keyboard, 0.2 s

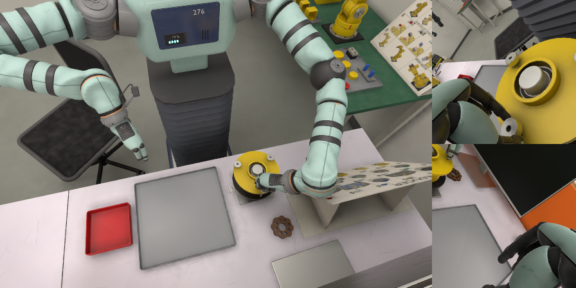R -208 586 314, 0 100 0, 55 0 -83, 20, tips 13 17 104, 13 62 106, 6 37 62. L 155 694 248, -1 100 0, 97 1 -25, 12, tips 13 -23 104, 13 -57 105, 6 -37 53. Base. Camera 832, 0 86 50, 100 -1 0

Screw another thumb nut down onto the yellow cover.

L> d1 q2 z3 thumb 0 2 0 index 0 -1 0
